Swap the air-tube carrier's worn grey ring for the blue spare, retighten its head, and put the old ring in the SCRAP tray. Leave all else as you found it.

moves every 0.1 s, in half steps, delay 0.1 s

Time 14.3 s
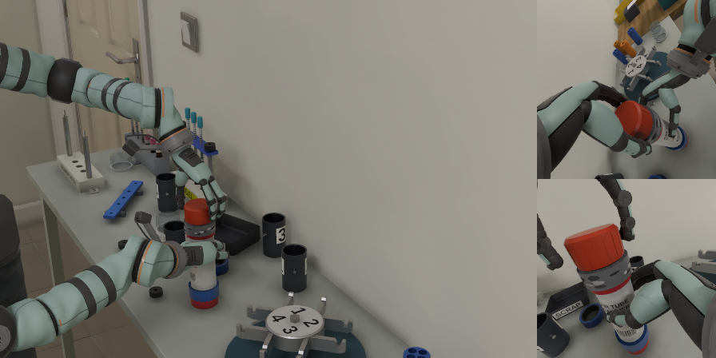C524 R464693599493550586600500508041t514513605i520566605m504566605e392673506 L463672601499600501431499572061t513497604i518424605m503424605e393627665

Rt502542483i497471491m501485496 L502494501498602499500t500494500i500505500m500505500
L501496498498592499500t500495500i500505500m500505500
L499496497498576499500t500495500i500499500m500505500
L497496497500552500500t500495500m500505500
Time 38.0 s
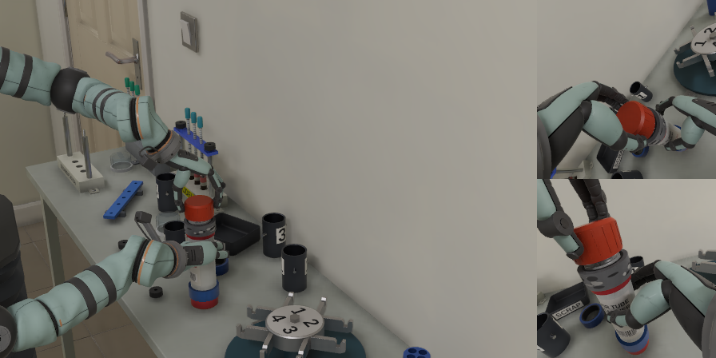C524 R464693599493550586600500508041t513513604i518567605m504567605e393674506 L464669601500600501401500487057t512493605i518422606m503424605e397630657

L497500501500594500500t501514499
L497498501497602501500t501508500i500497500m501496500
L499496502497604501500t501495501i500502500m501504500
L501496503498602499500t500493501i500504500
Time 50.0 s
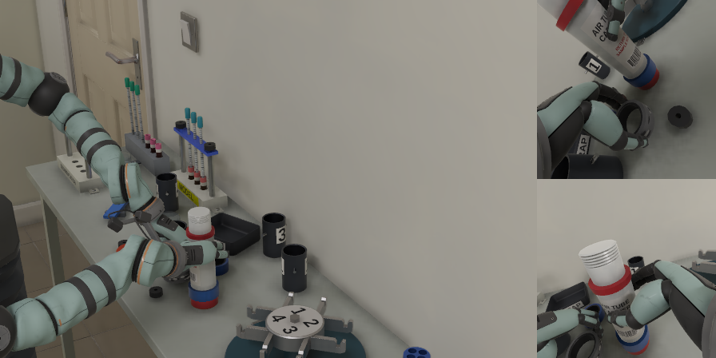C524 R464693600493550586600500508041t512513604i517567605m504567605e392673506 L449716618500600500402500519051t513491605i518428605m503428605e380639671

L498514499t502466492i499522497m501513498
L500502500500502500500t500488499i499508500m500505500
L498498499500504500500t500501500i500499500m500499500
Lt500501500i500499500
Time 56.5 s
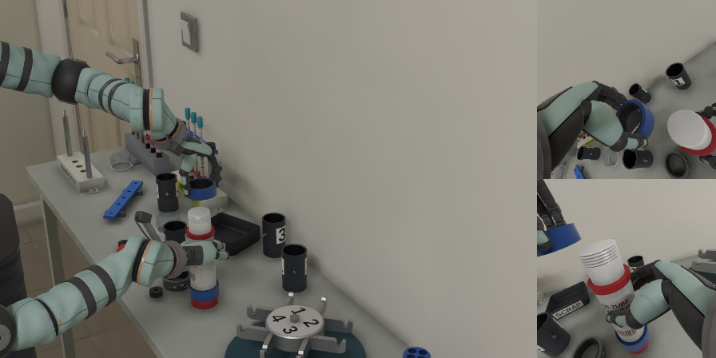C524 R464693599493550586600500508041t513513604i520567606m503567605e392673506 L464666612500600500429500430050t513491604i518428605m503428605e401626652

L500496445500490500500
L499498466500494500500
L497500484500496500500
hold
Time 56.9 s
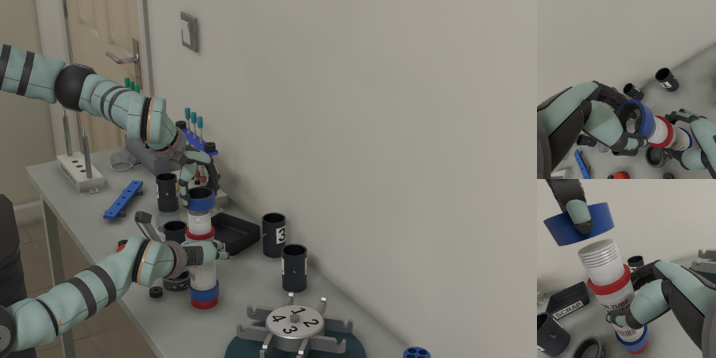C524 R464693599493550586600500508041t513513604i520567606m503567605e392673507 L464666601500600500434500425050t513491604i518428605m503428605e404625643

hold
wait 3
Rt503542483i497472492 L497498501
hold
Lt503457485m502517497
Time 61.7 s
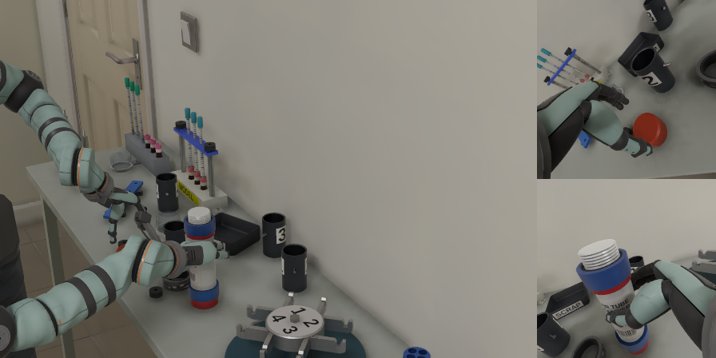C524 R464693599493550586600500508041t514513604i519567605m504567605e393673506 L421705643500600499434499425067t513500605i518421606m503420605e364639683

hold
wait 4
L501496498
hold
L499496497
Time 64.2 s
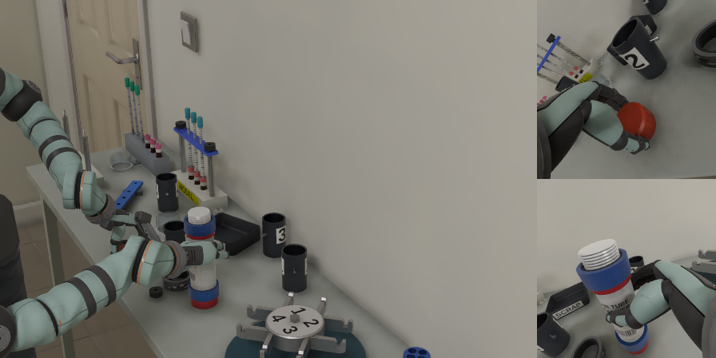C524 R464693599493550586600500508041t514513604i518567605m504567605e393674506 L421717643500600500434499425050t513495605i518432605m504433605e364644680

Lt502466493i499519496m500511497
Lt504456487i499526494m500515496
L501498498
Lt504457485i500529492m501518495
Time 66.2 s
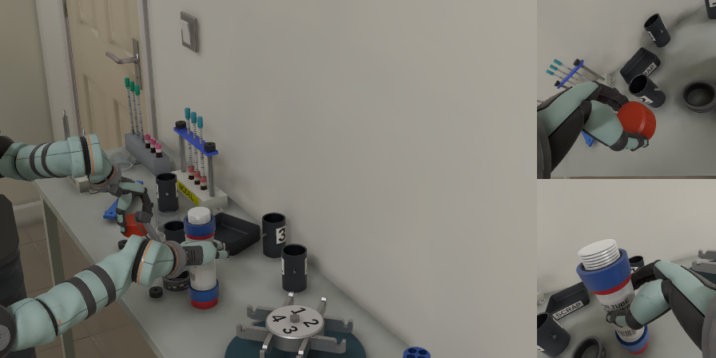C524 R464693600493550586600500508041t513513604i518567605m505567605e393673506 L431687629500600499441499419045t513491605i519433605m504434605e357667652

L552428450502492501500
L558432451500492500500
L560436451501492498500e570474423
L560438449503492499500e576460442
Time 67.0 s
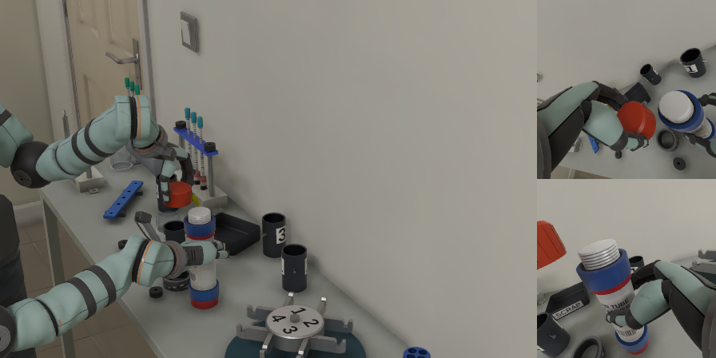C524 R464693599493550586600500508041t514513604i518567605m505567605e393673507 L458665606499600501451500413045t513491605i519433605m504434605e387653621

L543492462499496497500e551446505
L528498476498496499500t505457485e535458510
L515500488
hold
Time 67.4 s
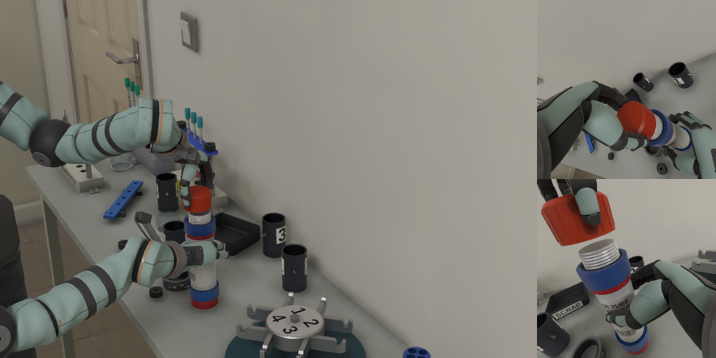C524 R464693599493550586600500508041t514513604i518567605m505567605e392673506 L464665601499600500453500412045t514491605i519433605m504434605e395644622

L499498502
L497498501499500497500
hold
hold
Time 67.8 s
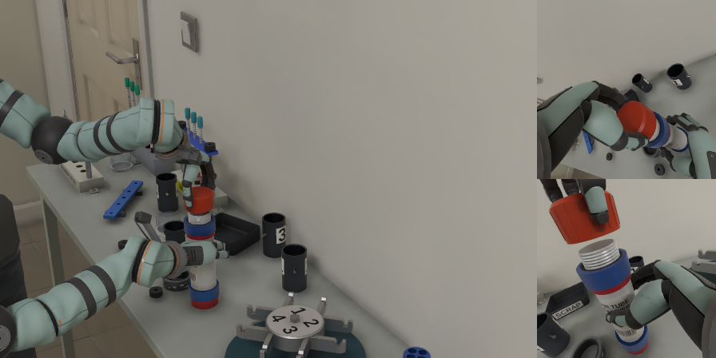C524 R464693599493550586600500508041t514513604i518567605m505567606e392673506 L464665601500600500453500412045t514491605i519433605m504434605e395644622

hold
hold
L497498503
hold
L497498503
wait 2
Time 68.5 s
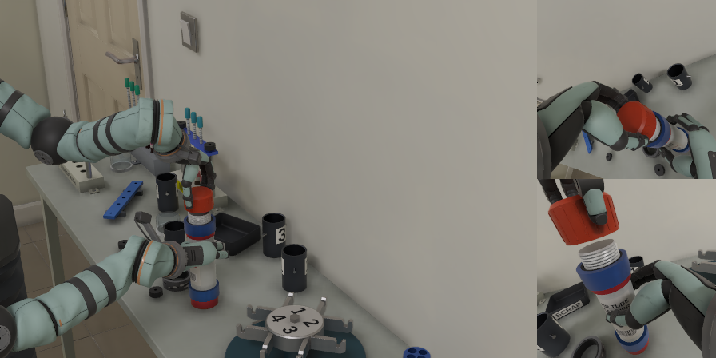C524 R464693599493550586600500508041t514513604i518567605m505567606e392673506 L464665601500600500453500412045t514491605i519433605m504434605e395644623

L497500501
L497504501e505496510
L497508503e507494517
L497512503e505494517
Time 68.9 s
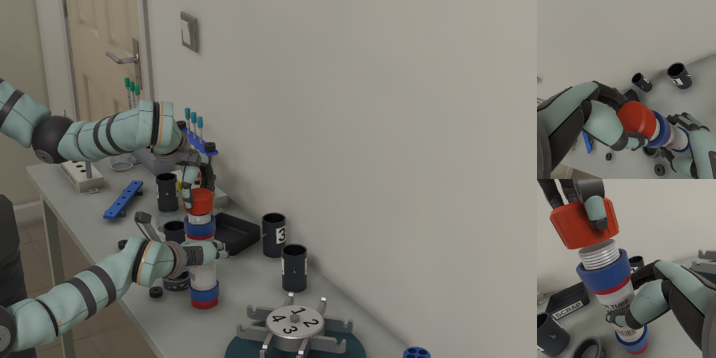C524 R464693599493550586600500508041t514513604i518567605m505567606e392673506 L464666601500600500453500412045t514491605i519433605m504434605e396644625

L497512501e505494515
L497510501e505492515
L497508501e506492513
L497504501e507492511
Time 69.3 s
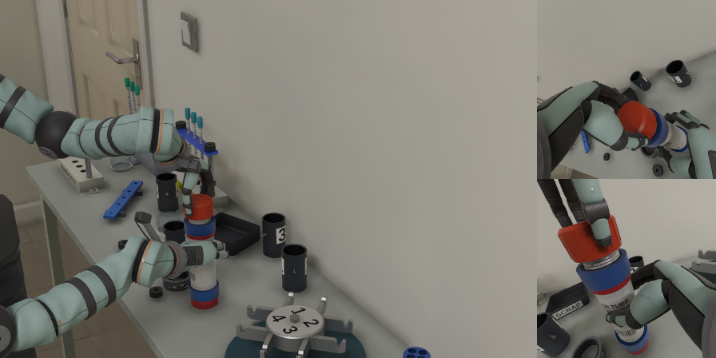C524 R464693599493550586600500508041t514513604i518567605m505567606e392673506 L463669602500600500453500412045t515491605i519433605m504434605e397643628

hold
hold
hold
L499500502500526500500
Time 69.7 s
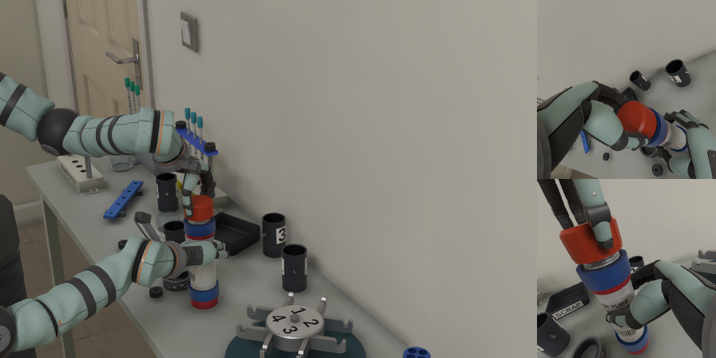C524 R464693599493550586600500508041t514513604i518567605m505567606e392673506 L463669601500600500453500412045t515491605i519433605m504434605e397642628

L499500502500554500500
L499500502499580502500
L499502502499602502500
L499502502500610500500
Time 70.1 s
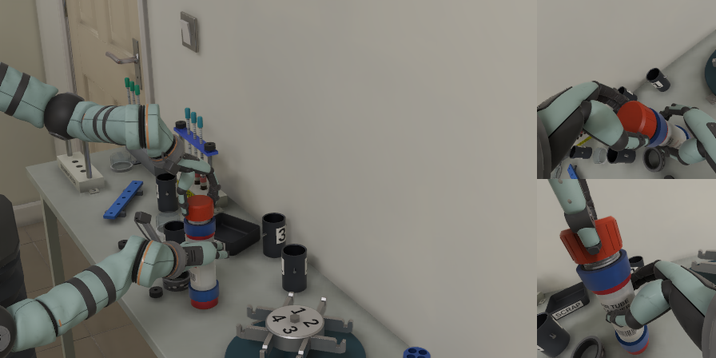C524 R464693599493550586600500508041t514513604i518567605m505567606e392673506 L464670602500600500413500450045t515491605i519433605m504434605e397637647

L498502499498612499500
L498502499497612501500
L498502499499614502500t501457485m501517495
L498502499498612499500
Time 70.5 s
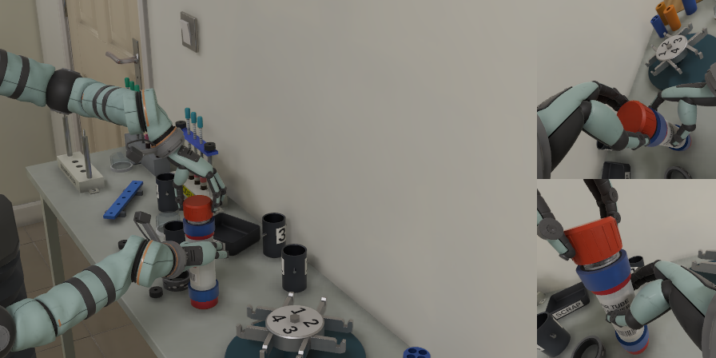C524 R464693599493550586600500508041t514513604i518567605m505567606e392673506 L464670601499600501405499532045t515491605i519433605m504434605e393631663

L498502499498612499500
L498502499500612500500
L498502499499612502500
L498502499497612501500
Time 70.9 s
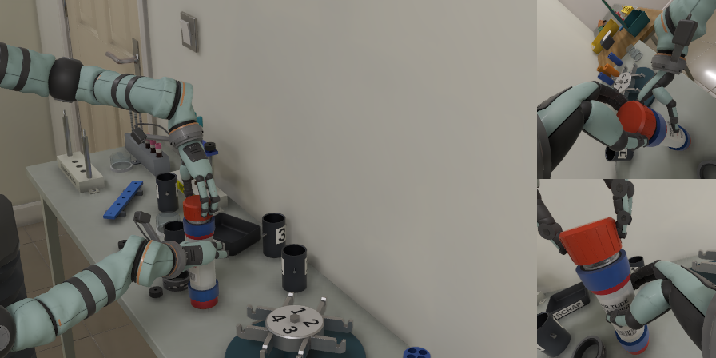C524 R464693600493550586600500508041t514513604i518567605m505567606e392673507 L464670601500600501470499595045t513491605i519433605m505434605e396627662

L498502499498608499500
L498502499500594500500
L496500499502574501500t503467492i498523495m500514497
L496500501502542501500t501488499i499508499m500505499
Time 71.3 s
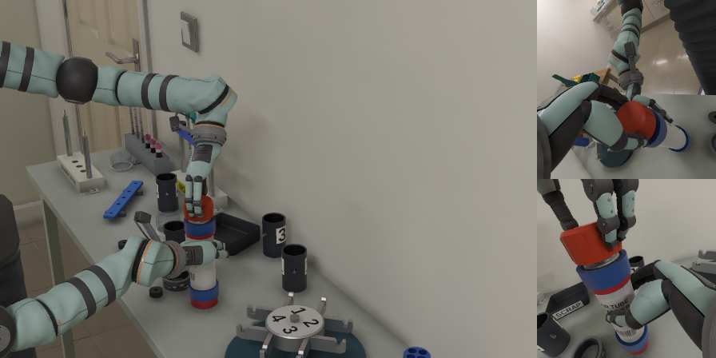C524 R464693599493550586600500508041t514513604i518567605m505566606e392673507 L464670601500600500531500595046t513491605i519433605m504433606e405622645

Lt500501500i500499500m500499500
L497500503500498500500t500501500
L497500503500488500500t500501500i500498500m500499500
L497500503500468500500t500501500i500498500m500498500
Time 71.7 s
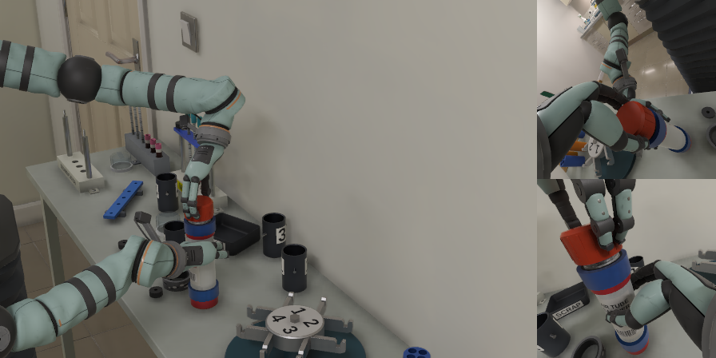C524 R464693599493550586600500508041t514513604i518567605m505567606e392673507 L464670601500600500529500596050t513494604i519430605m504431606e405621644

L497498501501446498500t501505499i500495500m500495500
L497498501501422498500t500508500i499489500m500489500
L497498501500404500500t500508500i499489500m499487499
L497498501498398499500t500504500i499495500m499493500
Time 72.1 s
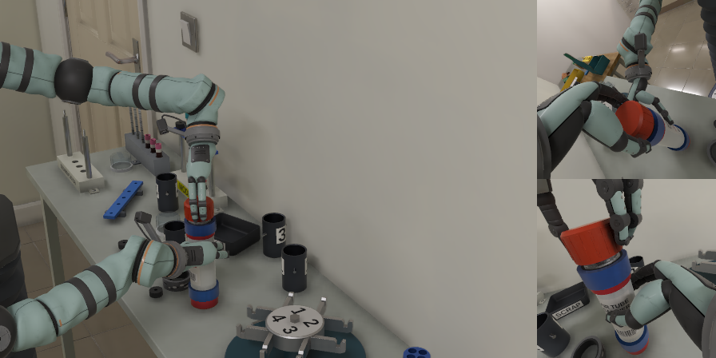C524 R464693599493550586600500508041t514513604i518567605m505567606e392673506 L464670601500600501474499597068t513501604i519420606m504421606e397626659

L498496499498396499500i499500500m499499500
L497496497498396499500t500499500m500502500e481500529
L499496497498398499500
L498498499498398499500i500501500
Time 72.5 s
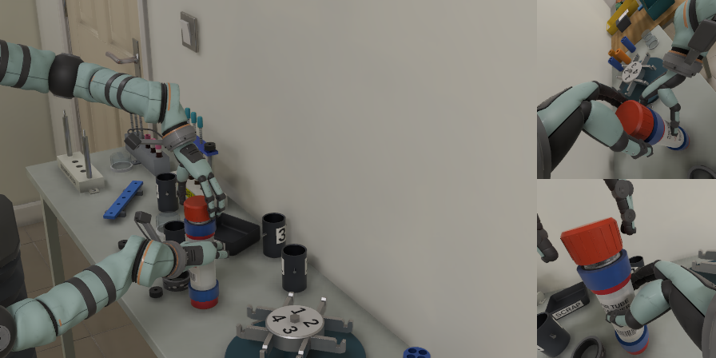C524 R464693599493550586600500508041t514513604i518567605m505567606e392674506 L463670601499600500409499542069t513502604i518420606m504420605e393626666

L500496500500396500500t500496500i500502500m500503500
L500496500501394498500t500494500i500504500m500505500
L501496498503394499500t500494500i500504500m500505500
L500496500502394501500t500494500i500504500m500505500
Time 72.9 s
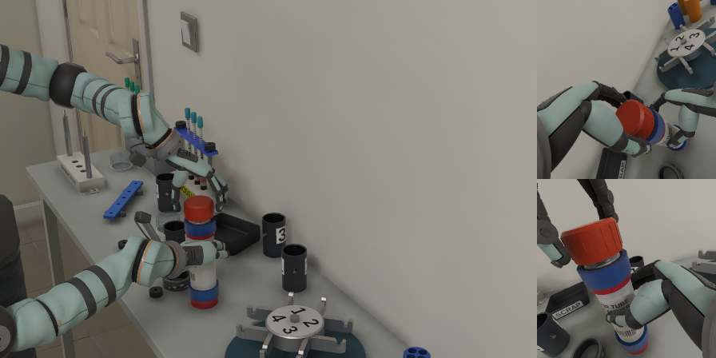C524 R464693599493550586600500508041t514513604i518567605m505567606e392674506 L464670601500600499403500474060t513497604i518423606m504424605e397630656

L500496500502398501500t500494500i500504500m500505500
L498498499502410501500t500495500i500504500m500505500
L498498499502424501500t500495500i500504500m500505500
L498498499502448501500t500501500i500504500m500505500
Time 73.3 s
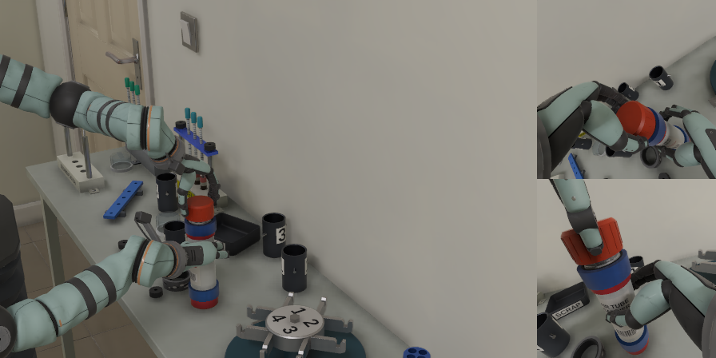C524 R464693599493550586600500508041t514513604i518567605m505567606e392674506 L464670601500600499445499417050t512492604i518429606m504430605e401634639

L497498501502474501500t501501500i500504500m500505500
L497498501502512501500i500501500m500499500
L497498501502548501500t502482498i500508499m500504499
L497498503500578500500t503466493i500518497m500509498
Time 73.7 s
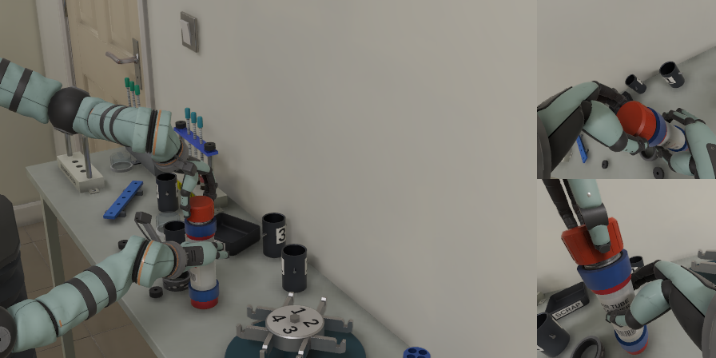C524 R464693599493550586600500508041t514513604i518567605m505567606e392674506 L464670601500600500431500428047t513491604i518431605m504432605e401634640

L497498503500600500500t504457486i499528493m500515496
L497498503499610502500
L497498501499610502500t504458485i499530492m501517495
L497498501498612499500
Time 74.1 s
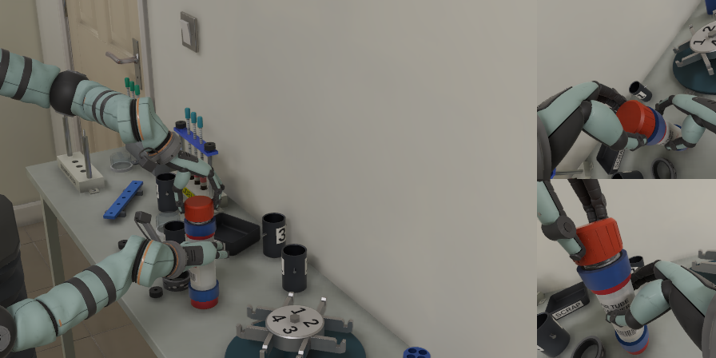C524 R464693599493550586600500508041t514513604i518567605m505567606e392674506 L463670601500600501400500501045t513489604i517431605m503432605e396630659

L497498501497612501500t503458485
L497500501497612501500
L499500502497610501500
L501498503500610500500
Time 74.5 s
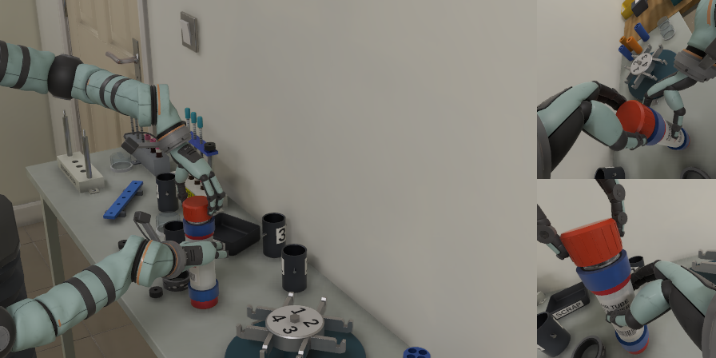C524 R464693600493550586600500508041t514513604i518566605m505567606e392674506 L463670602500600501434499575045t513489604i517431605m503432605e393625667

L502498501500610500500
L500498500497610501500
L498498499497608501500
L498498499499594502500
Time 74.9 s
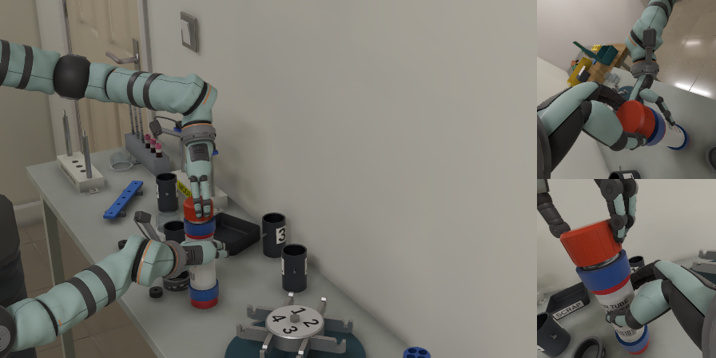C524 R464693600493550586600500508041t514513604i518566605m505566606e392674507 L464670602500600500509500600045t512489604i517431605m503432605e401624655

L498498499500574500500
L498498499500540500500
L497498501502514501500
hold
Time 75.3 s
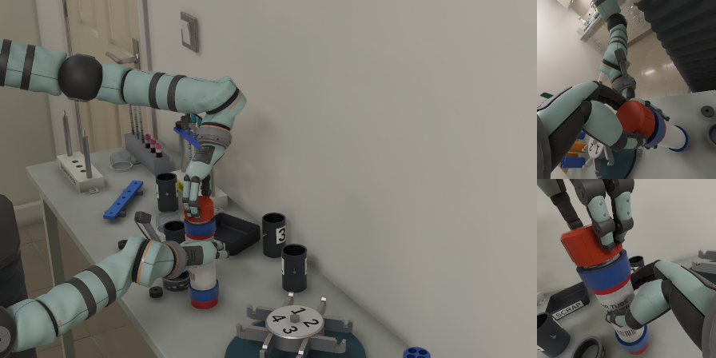C524 R464693600493550586600500508041t514513604i518567605m505566606e392674507 L464670601500600500535501594045t512489604i517431605m503432605e406620643

hold
L497498501500498500500t502467491i500523495m501513497
Rt502542483m499485496 L497498501500496500500t500488499i500508500m500505500
L497498501500494500500t500501500i500499500m500499500
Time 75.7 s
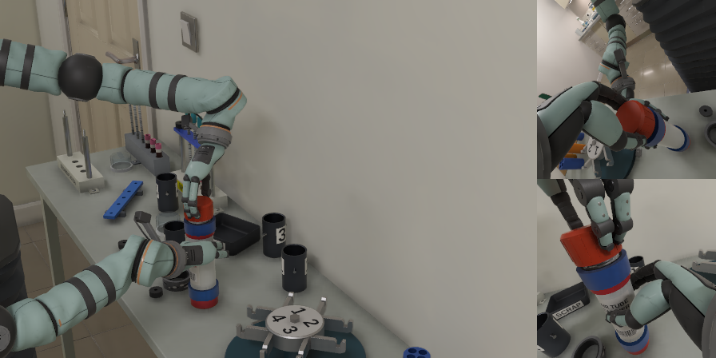C524 R464693600493550586600500508041t514513604i518567605m504566606e392674507 L464670601500600500533500594047t511490604i517430605m503431606e406620643

L497498501500488500500i500499500m500499500
L497498501500466500500t501501500i500498500m500499500
L497498501501444498500t501502500i500498500m500499500
L497498503501422498500t501506500i500495500m500495500
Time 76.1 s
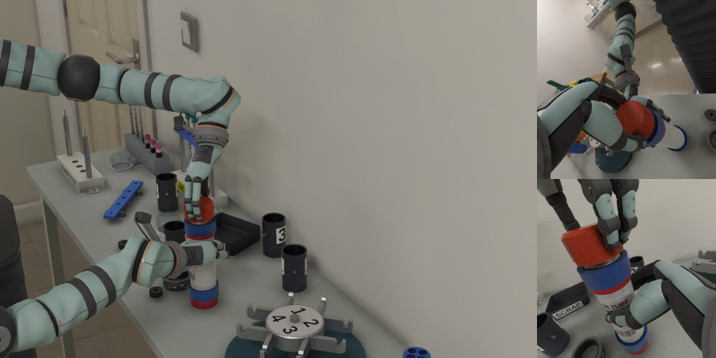C524 R464693599493550586600500508041t514513604i518567605m504566605e392674506 L464670601500600501511499599051t511492604i517427605m503429606e402623651

L497498503500404500500t501511499i500490500m500489499
L497496501498396499500t501510500i500490500m501487499
L499496497498394499500t501505500i500495500m500494500
L497498497498396499500i500501500m500501500
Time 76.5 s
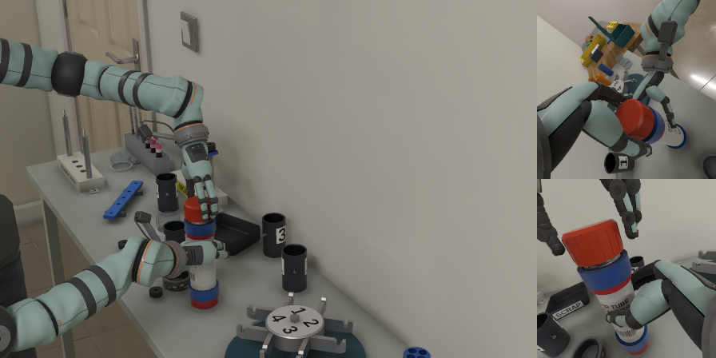C524 R464693600493550586600500508041t514513604i518567605m504566605e392674506 L464670602499600501439499579073t512503604i517417605m503417605e395623666

L497498497498398499500t500499500i500504500
L499496497499396497500t500499500
L499496497501396498500t500497500m500503500
L500496500500396500500t500494500i500504500m500505500
